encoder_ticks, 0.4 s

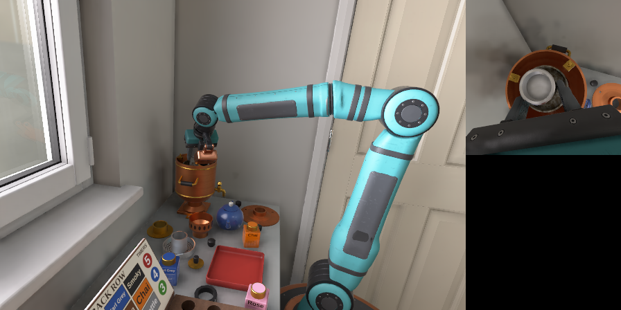R joints -16 -12 114 -27 60 -120, 604 68 229, 43 -28 -86, -55 -84 0, 50. Camera -66 806 558, 54 -79 -30, -81 -58 8
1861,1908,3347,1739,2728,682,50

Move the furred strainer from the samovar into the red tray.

1860,1902,3268,1756,2803,642,40
